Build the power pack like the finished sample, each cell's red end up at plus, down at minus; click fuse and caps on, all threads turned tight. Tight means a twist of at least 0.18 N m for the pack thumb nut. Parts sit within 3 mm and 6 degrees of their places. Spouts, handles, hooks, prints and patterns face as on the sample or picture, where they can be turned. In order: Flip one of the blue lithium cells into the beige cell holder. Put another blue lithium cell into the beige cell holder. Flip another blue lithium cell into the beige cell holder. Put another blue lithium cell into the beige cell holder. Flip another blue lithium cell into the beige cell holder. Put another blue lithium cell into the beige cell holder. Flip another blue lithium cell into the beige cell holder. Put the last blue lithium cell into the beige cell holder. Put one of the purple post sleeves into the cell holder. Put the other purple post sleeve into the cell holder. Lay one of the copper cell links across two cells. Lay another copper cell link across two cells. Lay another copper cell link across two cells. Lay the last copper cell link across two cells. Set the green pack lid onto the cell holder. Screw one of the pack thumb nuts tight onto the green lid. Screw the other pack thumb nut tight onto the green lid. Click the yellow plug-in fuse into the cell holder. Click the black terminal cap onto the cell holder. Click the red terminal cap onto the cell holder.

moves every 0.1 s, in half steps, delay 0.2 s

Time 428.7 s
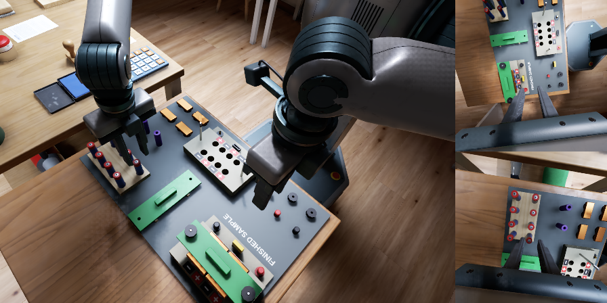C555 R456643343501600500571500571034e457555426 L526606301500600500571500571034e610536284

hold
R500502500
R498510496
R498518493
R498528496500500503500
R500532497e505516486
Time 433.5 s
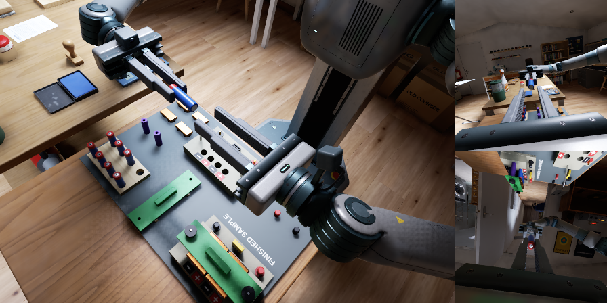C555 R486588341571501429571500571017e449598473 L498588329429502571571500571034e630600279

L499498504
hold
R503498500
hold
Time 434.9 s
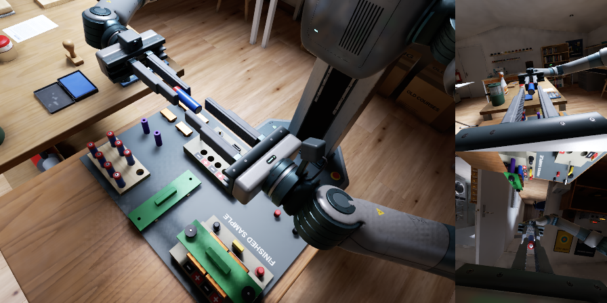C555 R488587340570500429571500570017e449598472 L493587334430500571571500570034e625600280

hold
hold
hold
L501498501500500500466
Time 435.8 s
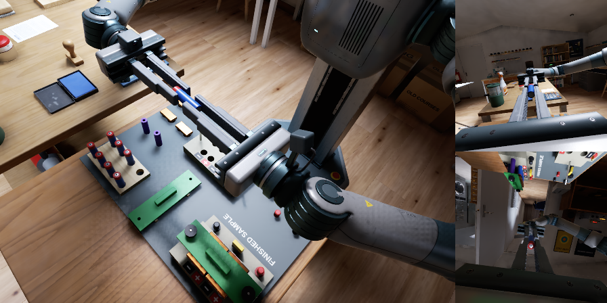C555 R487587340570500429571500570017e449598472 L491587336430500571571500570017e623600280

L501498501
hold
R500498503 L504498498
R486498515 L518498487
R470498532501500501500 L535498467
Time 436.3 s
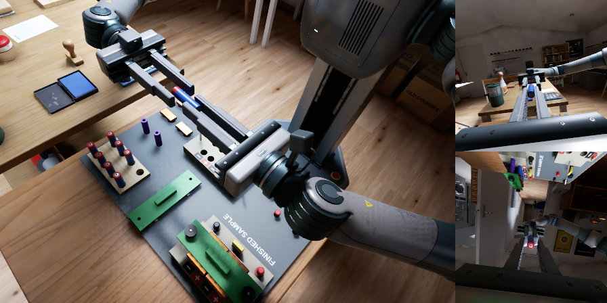C555 R488587340570500429571500570034e449598472 L491587336430500571571500570017e623600280

R444502558507500507500 L561500442497500497500
R425506575513500515500 L583502421493500493500
R412512584522500523500e491436557 L602506404484500485500
R409520585530500530500e491426549 L612510399476500478500
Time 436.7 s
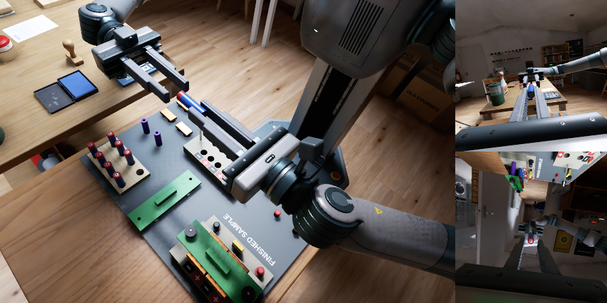C555 R482588345570502429571500570034e449596478 L497587331429501571571500571017e630599279

R412530569534500534500e490420529 L612518405470502470500
R422540553537500537500 L605526418466502466500
R429550530538500538500 L588534442463500463500
R438558511538500538500 L572540466462500462500e539422495
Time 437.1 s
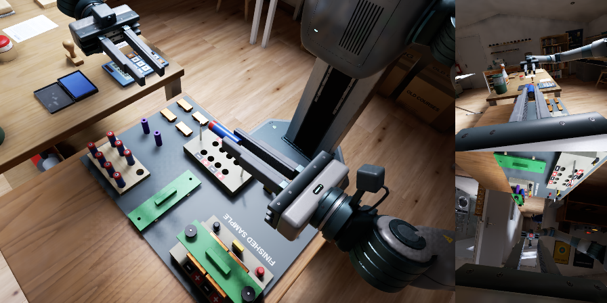C555 R468591357568523431571500570034e448584485 L513590316431517570571500571017e645589277

R449564491538500538500 L552548496460500461500
R457572476538500538500 L536554523460500461500
R462578462538500538500 L520562549460500461500
R465584452538500538500 L507564569460500461500
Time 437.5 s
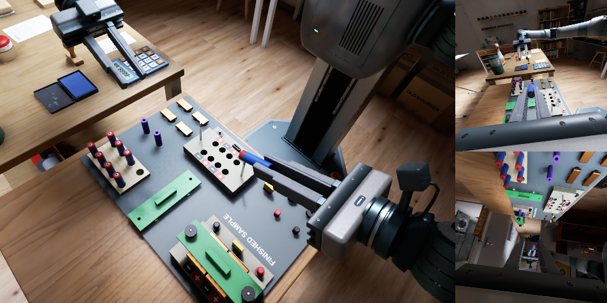C555 R459600359561549438571500571034e446576479 L524596311437544564571500570017e650577277

R471586443538500538500 L496566584460500461500
R473588437537500539500 L491568592460500461500
R477586436537500539500 L486568598460500461500
R477584436537502539500 L483568601462500462500e360434507
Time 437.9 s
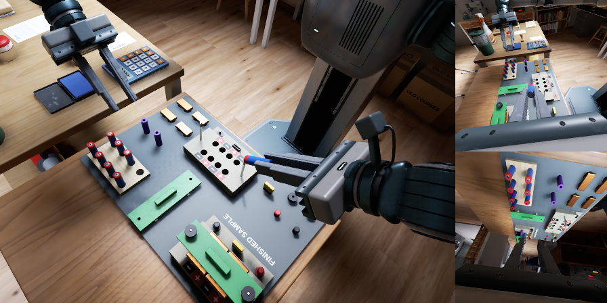C555 R454613351550571451571499571034e446571463 L525606321449569552571500570017e641569275

R480580439537502539500 L482564600460500463500e346432516
R482574443537502539500 L481560594460500463500e331432530
R485566451537500539500 L485556584459500462500
R485560457537500539500 L488550573460500461500
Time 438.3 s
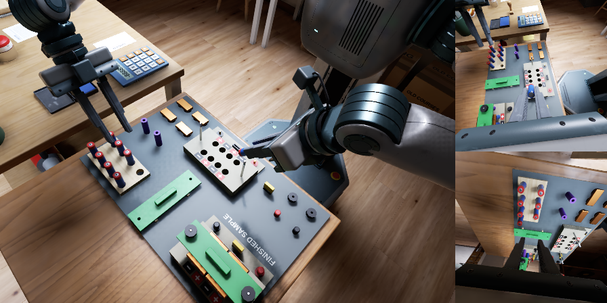C555 R450627341534588467571499571034e449567444 L522617336465587536571500570017e620559277

R486552468537500539500 L491546560460500461500
R489544476536500538500 L495538544460500463500
R491534486531500534500 L498530531465500468500
R493524493525500529500 L501522520471500473500
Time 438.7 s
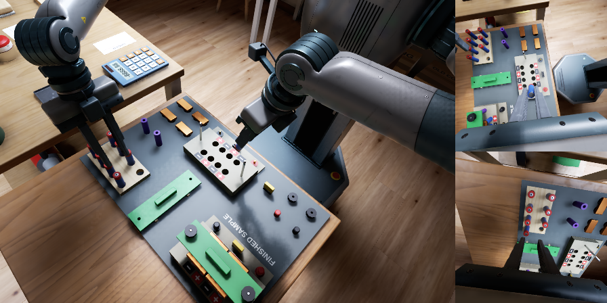C555 R447637334515598486571499571034e456564426 L520626347485598516571499570017e594550286

R496520496518500519500 L503520511481500482500
R499520499 L502518507490500491500
R500516500 L502516504
R503512500
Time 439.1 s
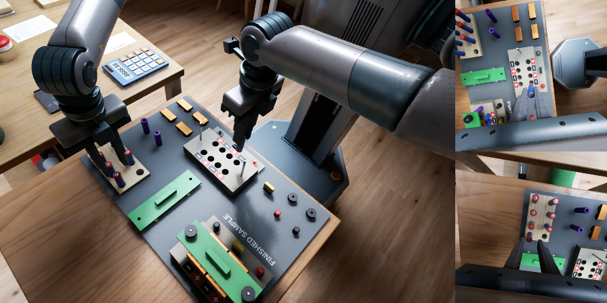C555 R446641333501600499571500571034e461563417 L520630350499600501571500570017e581547293

R503504500 L502504504
hold
R501498501 L501500501
hold
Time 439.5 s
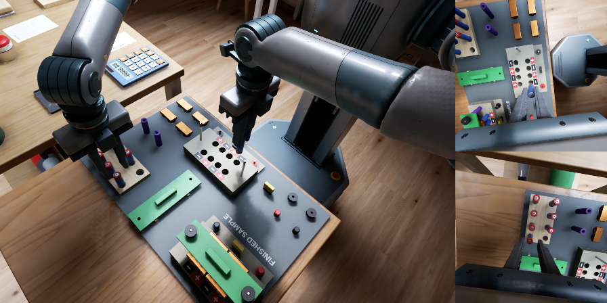C555 R446643333500600500571500571034e461563416 L519631350500600500571500570017e580547293

hold
L501498501
R501498501 L501500501
R501504499 L501510499
R503512494 L498524496
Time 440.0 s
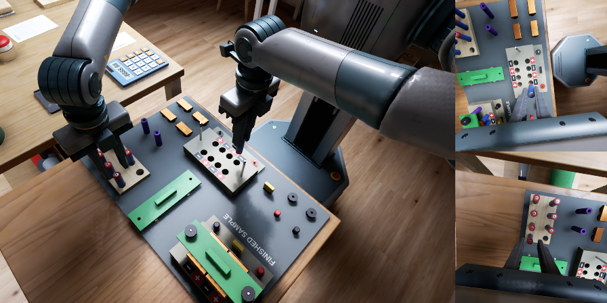C555 R446643333500600500571500571034e461563416 L519632350500600500571500570017e580548293

R501522493 L498540496
R501528496e509516481 L500552497
R501532499 L503556500
R501532501 L503554500
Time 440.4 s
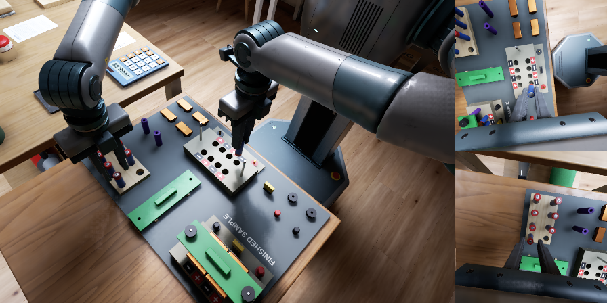C555 R446645332500600500571500571034e462565415 L519636350500600500571500570017e580551293

R501526501 L501544501
R501520501 L501532501e493518502
hold
hold
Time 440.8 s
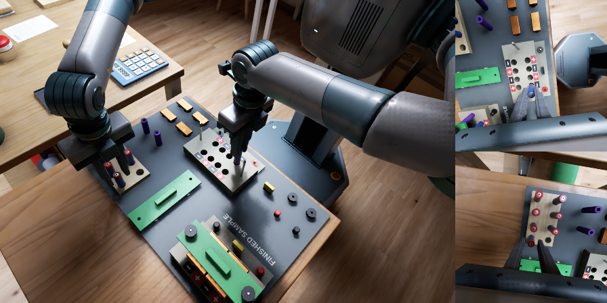C555 R446650332500600500571500571034e462567414 L519644349500600500571500570017e579556292

R501500501
hold
R501498501500500500466
hold
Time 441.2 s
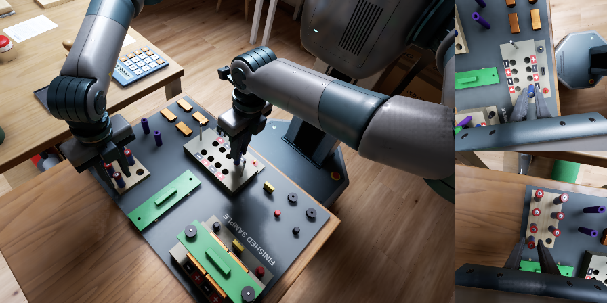C555 R446651331500600500571500571034e462568414 L519646350500600500571500570017e578556293

hold
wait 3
L500506500
L500512500
L500520500
